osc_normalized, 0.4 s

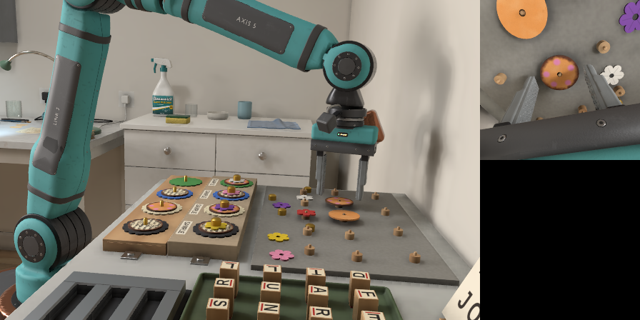R 731 2 40, 0 0 -100, -100 0 0, 60. Camera 847 -838 264, -34 92 -21, 93 36 3

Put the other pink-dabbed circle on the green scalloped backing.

[0.000, 0.000, -0.040, 0.000, 0.000, 0.000, -0.09]
